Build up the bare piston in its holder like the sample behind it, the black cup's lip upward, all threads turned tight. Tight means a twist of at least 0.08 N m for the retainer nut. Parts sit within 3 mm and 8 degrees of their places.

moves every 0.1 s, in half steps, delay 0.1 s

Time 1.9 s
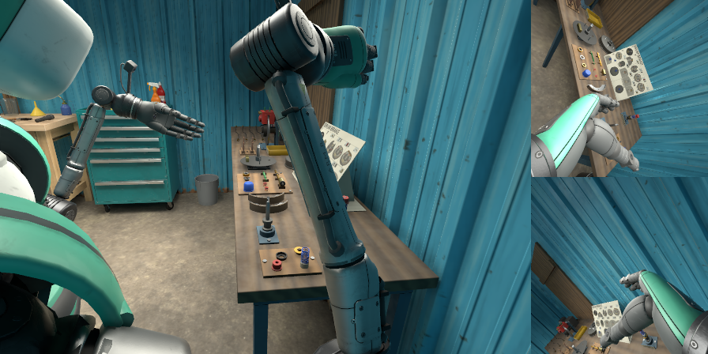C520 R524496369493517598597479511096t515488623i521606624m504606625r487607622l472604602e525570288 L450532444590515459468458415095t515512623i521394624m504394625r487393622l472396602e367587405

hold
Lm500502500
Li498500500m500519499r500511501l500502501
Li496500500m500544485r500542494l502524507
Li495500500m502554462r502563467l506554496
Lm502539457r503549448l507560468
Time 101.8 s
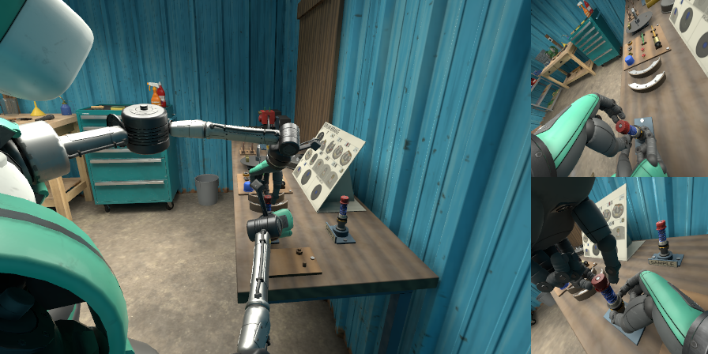C520 R507606436462553576589500545014t515528624i516567625m506545563r490543556l478542550e495594305 L506586438500600500553500415029t515475624i524431625m506431625r490460566l479461560e435532407

L494500503500504500500
L496498502500508500500t499496500i500505500m500505500
L499498499500516500500t499496500i500505500m500505500
L500498500500538500500e467486524
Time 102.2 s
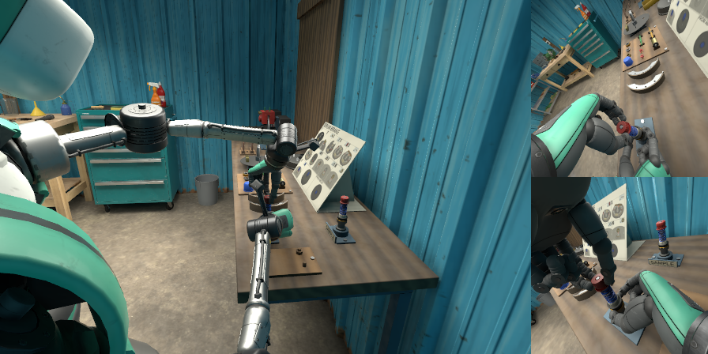C520 R507606436462553576589500545014t515527624i516567625m506545563r490543556l478542550e495594305 L505586438500600500549500413019t515471624i524437625m506437625r490460566l479461560e433532408

L500500500500560500500t500496499i499501499m500501499l500500499
L500500500500576500500t501491497i499503498m500503498r500500497l500500498e432482541
L499498499499584499500t501486495i499505498m500505497l501500497
L500498500499588499500t500488496i499506498r500500497
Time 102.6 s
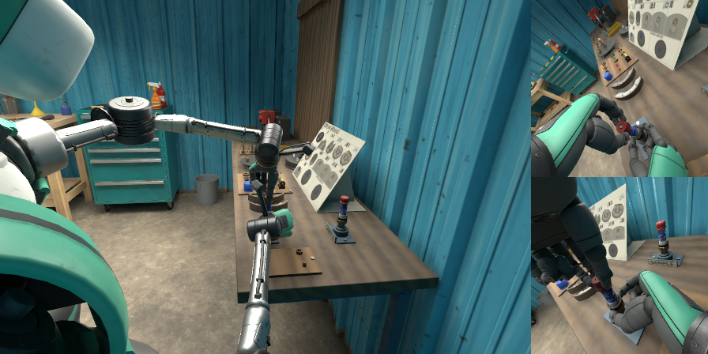C520 R507606436462553576589500545014t516527624i516567625m506545563r490543556l478542550e495594305 L505586438499600500497500400016t516469624i524438625m507438625r490460564l479461558e420528417

L500498500500588497500t500488497i499507499m499507498r500500497l501499497e424496533
L500498500500588497500i499507498r500500497
L500498500499588499500r500500497l500500498
L500498500499588499500r500500497l500500498
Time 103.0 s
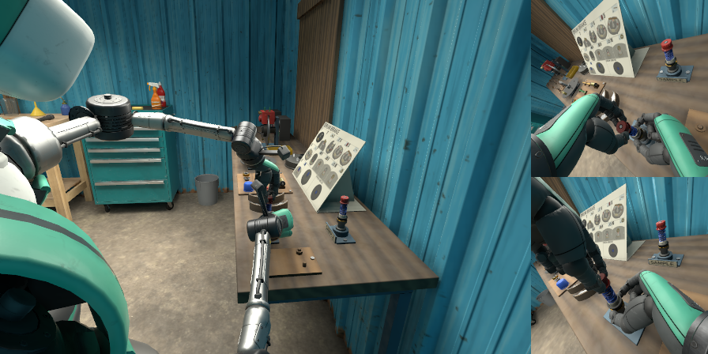C520 R507606436462553576589500545014t516527624i516567625m506545563r490543556l478542550e495594305 L505586438500600500443500418015t516469624i524438625m506438625r490460561l479460555e408528422

L500498500499588499500e457514512
L500498500499588499500r500499497l500499498
L501498501499588499500
L501500501499588499500
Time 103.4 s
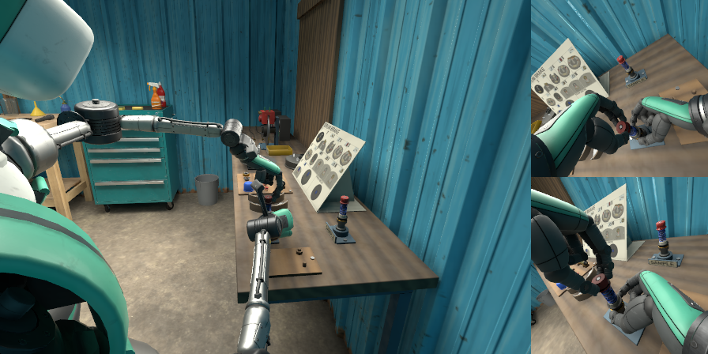C520 R507606436462553576589500545014t516527624i516567625m506545563r490543556l478542550e495594305 L505586438499600500405500469015t516469624i524438625m506438625r490459558l479460552e398532425

L500500503499588499500t499488496r500499499l500499499
L500500500499590499500
L501500499499590499500
L501500499499584499500r499499499e575512477
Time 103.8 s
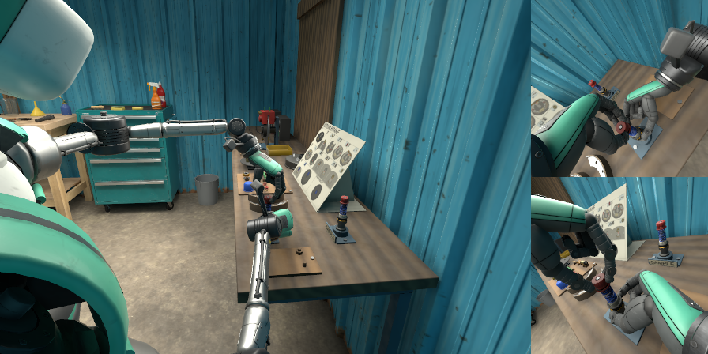C520 R507606436462553576589500545014t516527624i516567625m506545563r490543556l478542550e495594305 L505586438500600500405500532015t515469624i524439625m506438625r490458556l478459551e403539424

L501500499500572500500
L501498499501542499500
L500500500500516500500
L497500500
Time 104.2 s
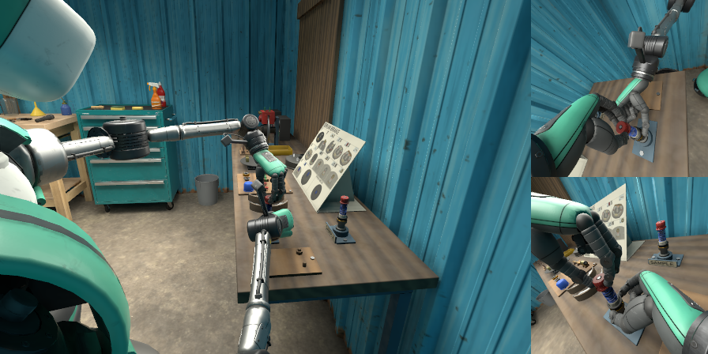C520 R508606436462553576589500545014t516527624i516567625m506545563r490543556l478542550e495594305 L506586438500600500427500568015t515469624i524439625m506438625r490458556l478459551e416541420

hold
Lt500491498i499504499m500505498r500499500
L500498500500494500500t500497499i500501499m500502499r500499500
L500498500500484500500t500501500i500499500m500499500r500501500
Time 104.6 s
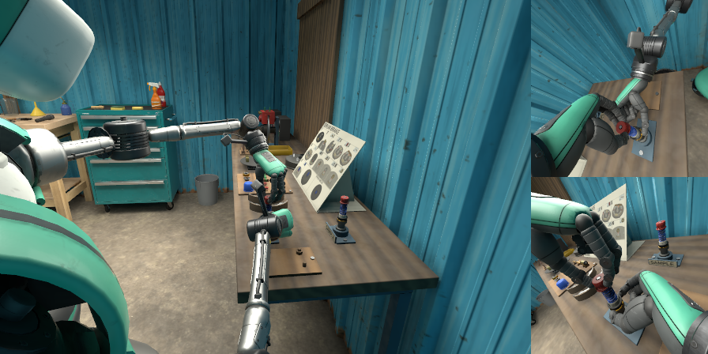C520 R507606436462553576589500545014t516527624i516567625m506545563r490543556l478542550e495594305 L506586438500600500426500567016t515470624i524439625m506438625r490457556l478459551e417541419

L500500500503462500500t500501500i500499500m500499500r500501500
L499500501503440500500t500501500i500498500m500498500
L497498500500424500500t500502500i500497500m500497500
L499496499500416500500t500504500i500495500m500496500e437470515
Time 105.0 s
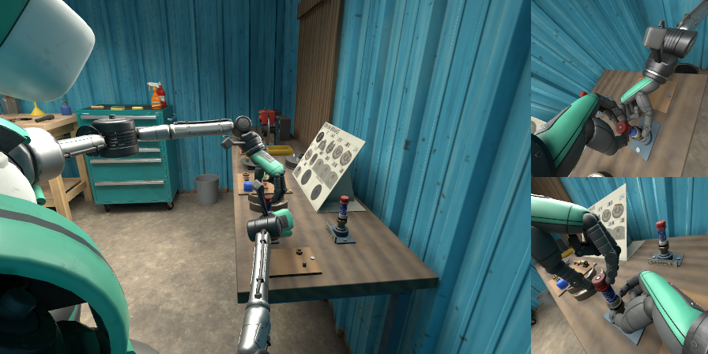C520 R507606436462553576589500545014t516527624i516567625m506545563r490543556l478542550e495594305 L506586438500600501409499541020t514472624i524437625m506436625r490458556l478459551e408541423

L501496499500412500500t501503500m500496500r500500501l500500501
L501498499501410499500m500497500r500500503
L500500497500410500500i500498500r500501503l501502505
Rt501520494i503479493 L501498499499410499500i500499501r500501507l500501503e508462494
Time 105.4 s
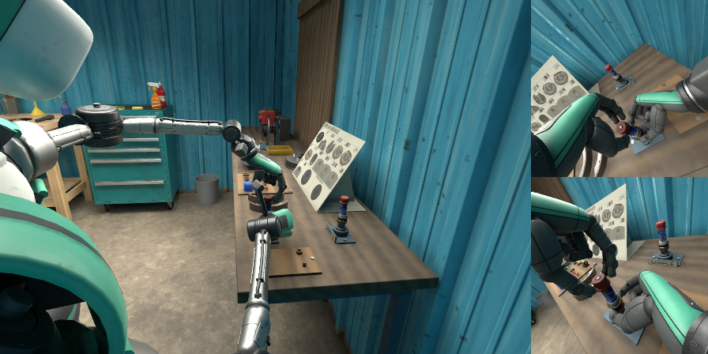C520 R507606436462553576589500545014t516527624i516567625m506545563r490543556l478542550e495594305 L506586438500600501402500478027t515475624i524432625m506432625r490458558l478459552e399534425

L501498499500410500500l501502504
L501498499501410501500t500501500m501499500l501502503
L501498499501410501500r500500502l501501503
L501500501501410501500r500500502e568484476
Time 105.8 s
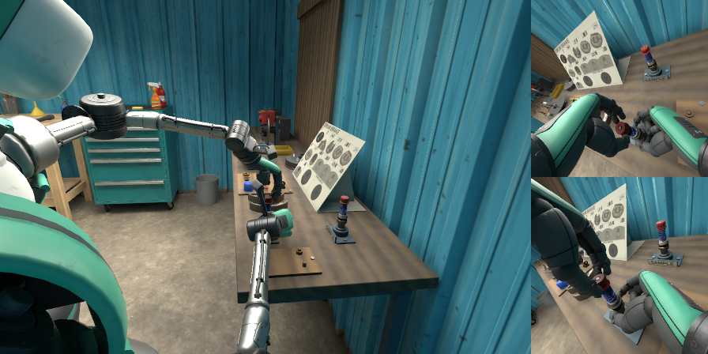C520 R507606436462553576589500545014t515527624i516567625m506545563r490543556l478542550e495594305 L506586438500600500436500423029t515475624i524431626m506431625r490460564l479462558e403528423

L501500501501408501500
L501498499500408500500l500499501
L500500497499410501500
L500500497500412503500e581508453
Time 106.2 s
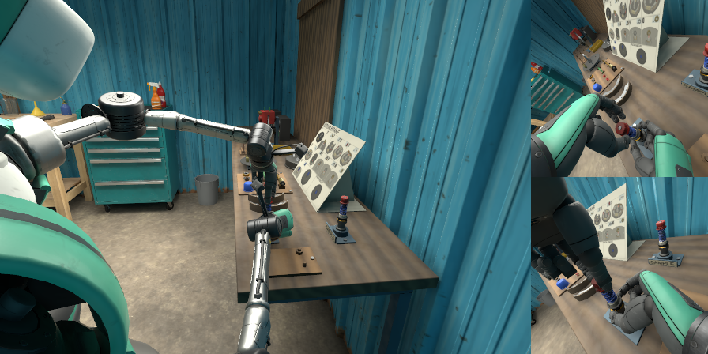C520 R507606436462553576589500545014t515527624i516567625m506545563r490543556l478542550e495594305 L506586438501600500496500400029t515476624i524431626m507430625r490460566l479461559e417527418

L500500497500418503500
L500498497500428503500
L498502496499456501500
hold
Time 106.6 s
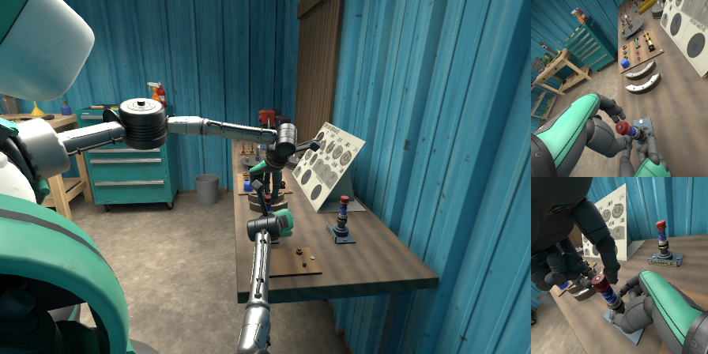C520 R507606436462553576589500545014t515527624i516567625m506545563r490543556l478542550e495594305 L506586438500600500550500413029t515476624i524431626m507430625r490460566l479461559e433530408

hold
hold
L497500500t500498501i500504500m500503500
L496498502t500493501i500506500m500509500
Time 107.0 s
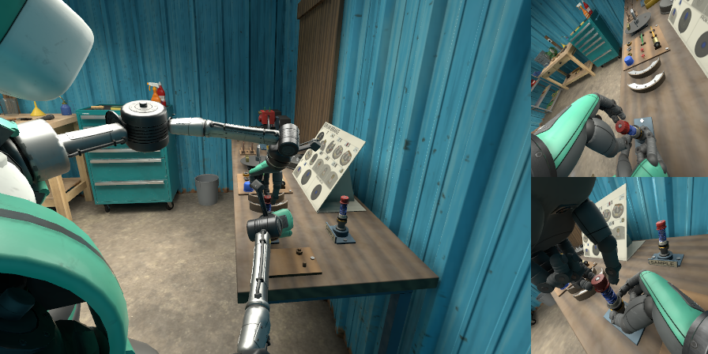C520 R507606436462553576589500545014t515527624i516567625m506545563r490543556l478542550e495594305 L506586438500600500552500415029t515476624i524431626m507430625r490460566l479461559e435530407

L496498502500502500500t500489500i500507500m500511500
L499498501500504500500t500494500i499507500m500506500
L500500500500506500500t500497499i499503499m500501499
L500500500500512500500t501491497i499505498m499503498r500500498l500500499
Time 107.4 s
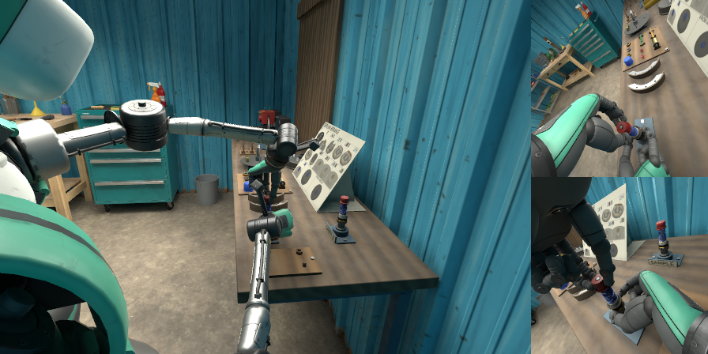C520 R507606436462553576589500545014t515527624i516567625m506545563r490543556l478542550e495594305 L505586438500600500550500414017t515471625i524438626m507438626r490460566l479461559e434530408

Rt503520494 L500500500500534500500t501484495i499507497m499506497r500500497l500500497
L500498500500560500500t501486496r500500497l501500497
L497498500500578500500i499508498m500506498r500500497e431478543
L497498500499584499500r500500497l501499498
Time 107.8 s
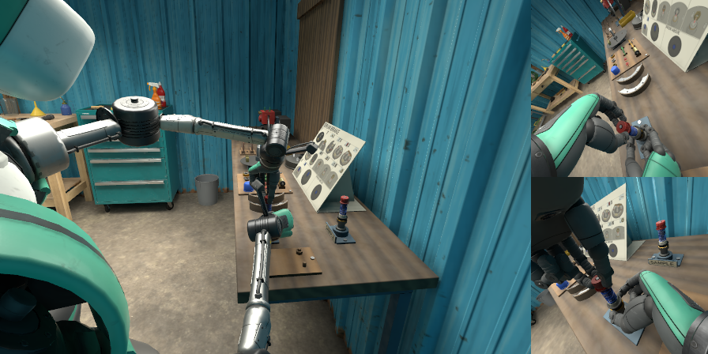C520 R508606436462553576589500545014t516527624i516567625m506545563r490543556l478542550e495594305 L506586438500600500521500402015t515469624i524438626m506439625r490460563l479461557e428529412

L499498499499580499500t501486496r500500497l501500498
L500498500499574499500t501484495i498509497m500507497r500500497l500500498
L500498500500562497500t501485495i498508497m500506497r500500497l500500498e447500522
L500498500500552497500t501484495i498509497m500507497l500500498
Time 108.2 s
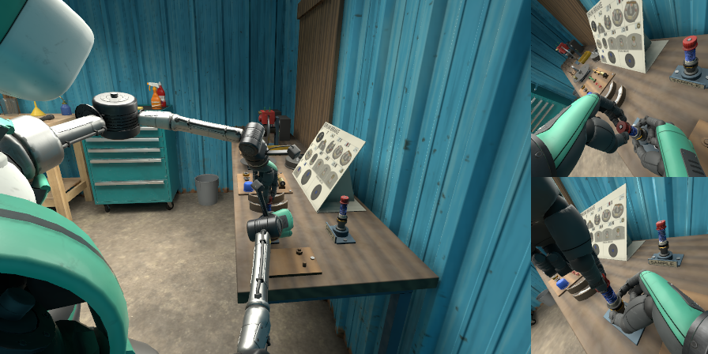C520 R507606436462553576589500545014t516527624i516567625m506545563r490543556l478542550e495594305 L505586438500600500465500407015t515469624i524438626m506439625r490460560l479460554e413527420

L500498500500548500500t501486496m500506498r500499498l500499498
L500498500500544500500t500487496i499508498m500505498
L499498499500528500500r500499499l500499499
Lr499499499l500499499
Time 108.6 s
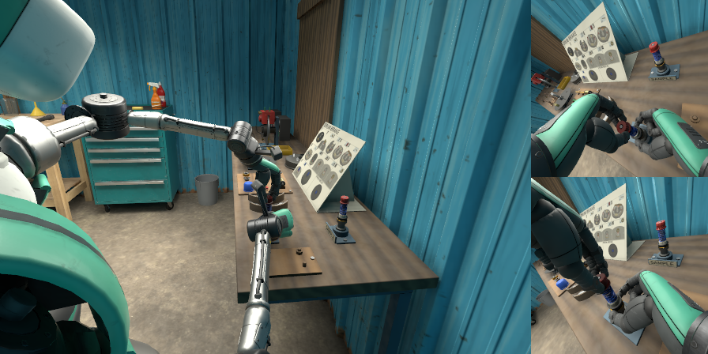C520 R508606436462553576589500545014t516527624i516567625m506545563r490543556l478542550e495594305 L505586438500600501436500423015t517469624i524437626m507440625r490459557l479459552e405528423

L500498500t498485496i498510497m499505498
Lt498483494i498511496m499506497r500499499
L500498500499502499500t498481494m500507497r500498499
L497498500499520499500
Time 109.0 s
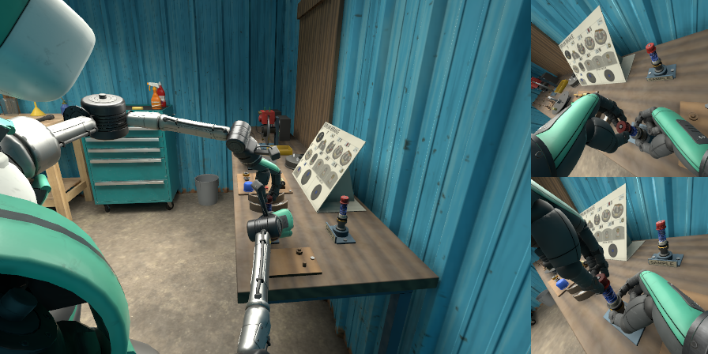C520 R508606436462553576589500545014t516527624i516567625m506545563r490543556l478542550e495594305 L505586438500600500434500425014t516468624i524438626m506440625r490458556l478458551e404528423

L497498500500538500500e479502505
L499498499500548500500t498482494
L500498500500550500500
L500500500500550500500
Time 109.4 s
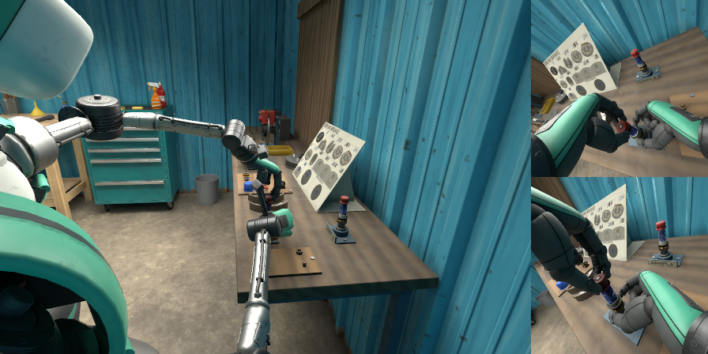C520 R508606436462553576589500545014t517527624i516566625m506545563r490543556l478542550e495594305 L505586438500600500414500449014t517468624i524438626m506440625r490457556l478458551e399530424

L500498500499550499500
L499498499499550499500
L499498499501548499500t495482494
L500498500501530499500e497506500
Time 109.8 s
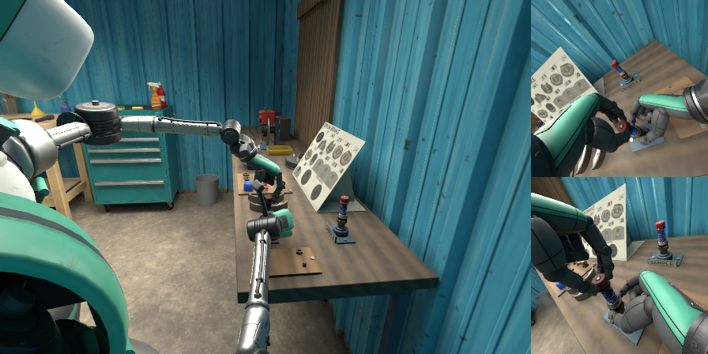C520 R508606436462553576589500545014t517526624i516566625m506545563r490543556l478542550e495594305 L505586438500600500402500478013t519468624i524438626m506441625r490457556l478458551e398533425

L500498500500512500500t493482494m500505498
Rt500522493
hold
hold
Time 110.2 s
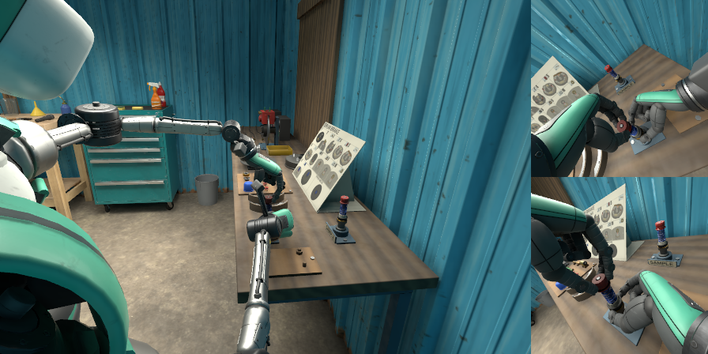C520 R508606436462553576590500545014t517526624i516566625m506545563r490543556l478542550e494594305 L505586438500600500401500487013t519468624i524437626m506441625r490457556l478458551e398533425

Lt492483493i498512496
Lt495491497i499506498m500503499
L499496499t501500500i499500500m500501500
Lt500501500i500499500m500499500
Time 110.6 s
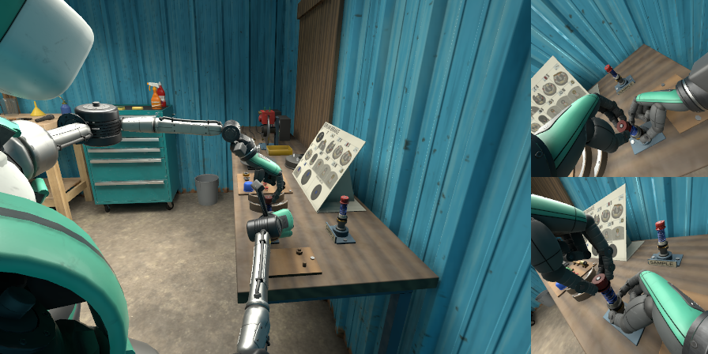C520 R508606436462553576590500545014t517526624i516566625m506545563r490543556l478542550e494594305 L505586438500600500401500487014t519468624i524437626m506441625r490457556l478458551e398533425

L499496499t499501500i500499500m500498500
L500496500t499501500i500498500m500497500
L500496500t499502500i500497500m500496500
L500496500t498506500i500494500m500490500r500502503l500501503
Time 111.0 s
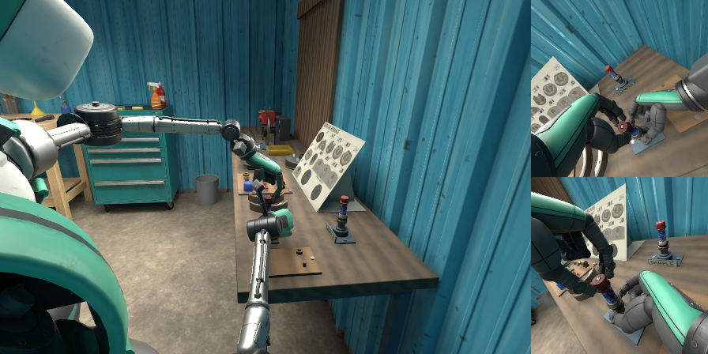C520 R507606436462553576589500545014t515527624i516566625m506545563r490543556l478542550e495594305 L505586438500600500401500487021t519472625i524434626m506438625r490457556l478458551e398533425

Lt496507499r500501503
Lt497504499m501495500r500502506l501502506
L499500499t498501500r500501504
Lt499499500i499500499l500500503
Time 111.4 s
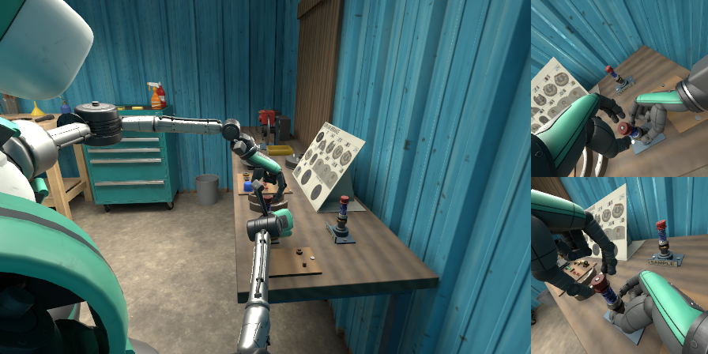C520 R507606436462553576589500545014t515527624i516566625m506545563r490543556l478542550e495594305 L505585438500600500401500487033t516478624i524429626m506430625r490459561l478460556e398533425

Rt501511497i501490497 L499484499t499504500i499496499m500495500r500500502l500500502
R501498499t500501500i500499500 L500456500r500500502
Rt500499500i500501500 L490432507r500500502
R501498496t500499500i500501500 L472418518r500500502l501500501
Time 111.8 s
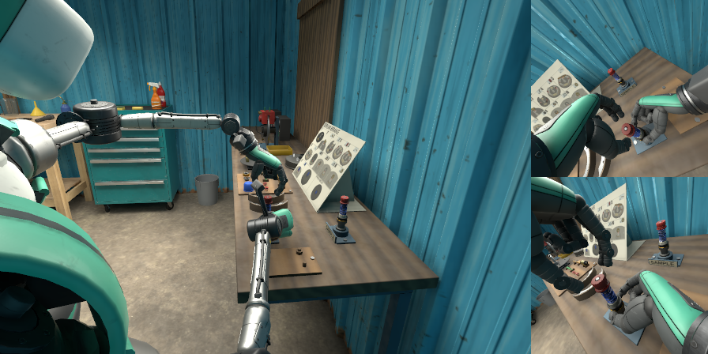C520 R507606436462553576589500545016t515525624i516568625m506545563r490543556l478542550e495594305 L505580438500600500401500487040t515481624i523426625m506425625r490459564l478461558e398532425

R501498496t500498500i500502500 L456420527e462472500
R501496496t500498500i500502500 L448428531r500501501
R505490488t500491500i500508500m500499504r500499504l500499503 L453446527
R513480474t500490500i500510500m500500506 L468464520
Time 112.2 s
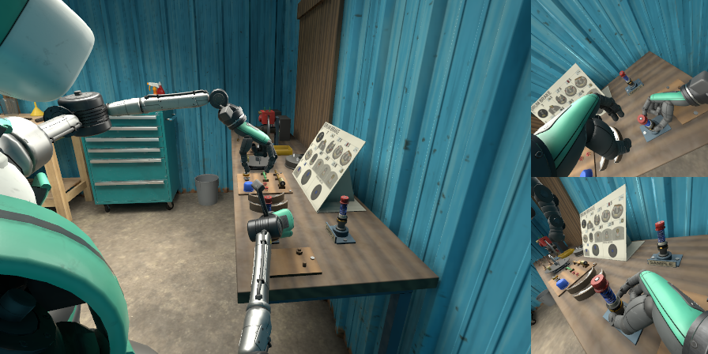C520 R508605435462553576589500545020t515523624i516570625m506545563r490543556l478542551e495595305 L496564444500600500401500487041t515481624i523425625m506425625r490460566l479461559e391527425

R522470455i499508500m500500506r500498507l501498506 L482482511
R531458439m500500506l500499503e544494446 L494492503
R534454433m500499505r500500503l501498503e553488440
R533456438r500500502l501499503
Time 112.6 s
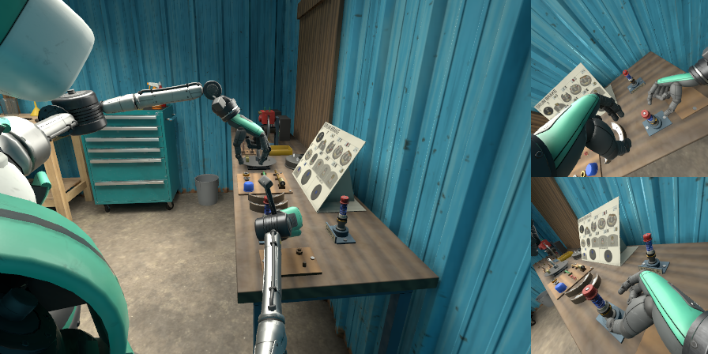C520 R513598425462553576589500545033t515514624i515580625m506544571r490541563l478540556e501595297 L492560446500600500401500487041t515481624i523425625m506425625r490460566l479461559e388526425

R523466451m500500502r500500502
R516476468m500500501
R508486483l500500501
R504494493
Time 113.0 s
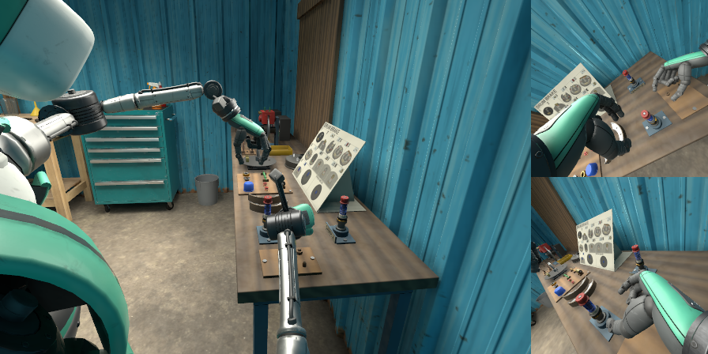C520 R518592416462553576589500545034t515513624i515580625m506544574r490541565l479539559e507593288 L492560446500600500401500487041t515481624i523425625m506425625r490460566l479461559e388526425

Rr500499501
R500500500
hold
hold
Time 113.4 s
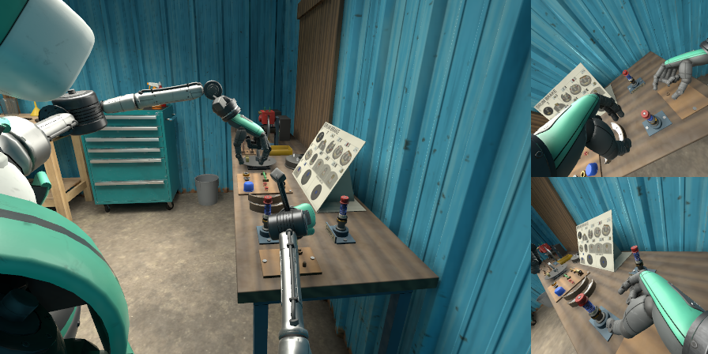C520 R518591415462553576589500545034t515513624i515580625m506544574r490540566l479539559e508593287 L492560446500600500401500487041t515481624i523425625m506425625r490460566l479461559e388526425

hold
hold
hold
hold
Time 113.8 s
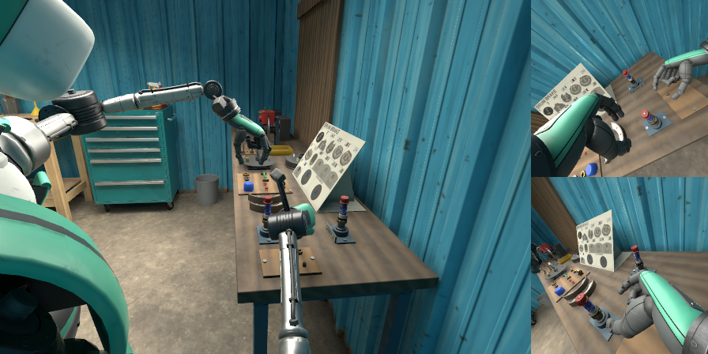C520 R518591416462553576589500545034t515513624i515580625m506544574r490540566l479539559e508593287 L492560446500600500401500487041t515481624i523425625m506425625r490460566l479461559e388526425

hold
hold
hold
hold
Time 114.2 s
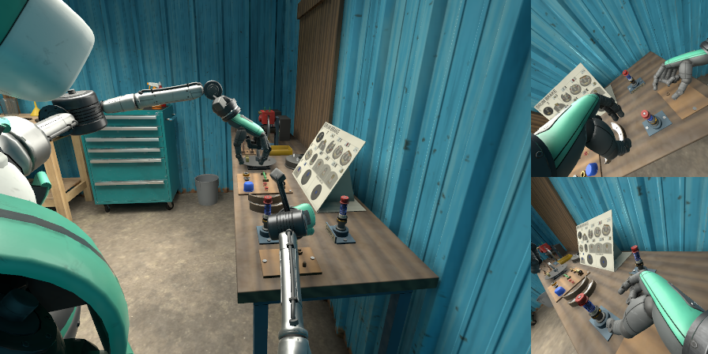C520 R518591416462553576589500545034t515513624i515580625m506544574r490540566l479539559e508593287 L492560446500600500401500487041t515481624i523425625m506425625r490460566l479461559e388526425

done
